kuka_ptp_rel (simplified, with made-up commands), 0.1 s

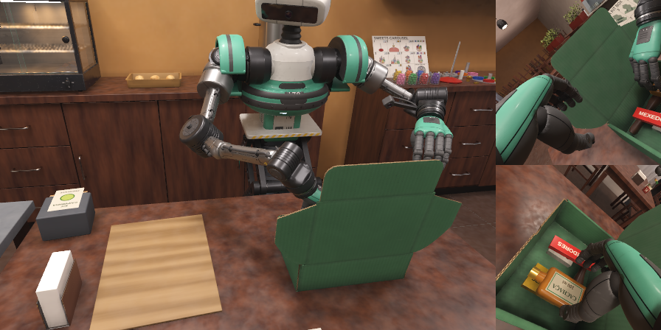R joints 60 22 -46 73 79 -81 -56, 553 -50 858, 0 1 -100, 1 100 1, 72, tips 15 3 124, 21 90 126, 4 90 125, -13 90 121, -27 91 109. L joints 36 60 -25 121 59 -48 10, 544 174 998, 37 -21 -90, -75 50 -43, 52, tips 15 -13 125, 21 -81 125, 4 -81 126, -13 -81 122, -27 -82 109. Torso joints 239. Base. Camera 1144 -342 1331, -88 17 -44, 18 98 2

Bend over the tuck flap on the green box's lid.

R: PTP_REL {A1 -1.06, A2 1.91, A3 2.68, A4 1.21, A5 2.29, A6 -0.28, A7 3.15}
R: GRIP(67.5)
R: SET_thumb({thumb_x 0.0, thumb_y -1.7, thumb_z 0.0})
R: SET_middle({middle_x 0.0, middle_y -1.2, middle_z 0.0})
R: SET_little({little_x 0.9, little_y -2.2, little_z 1.1})
L: PTP_REL {A1 1.69, A2 -5.38, A3 -1.60, A4 1.30, A5 -9.66, A6 -3.65, A7 6.05}
L: GRIP(57.0)
L: SET_thumb({thumb_x 0.0, thumb_y -1.9, thumb_z 0.0})
L: SET_index({index_x 0.0, index_y 2.7, index_z 0.0})
L: SET_middle({middle_x 0.0, middle_y 1.9, middle_z 0.0})
L: SET_ring({ring_x 0.0, ring_y 2.7, ring_z 0.0})
L: SET_little({little_x 0.3, little_y 2.5, little_z 0.0})
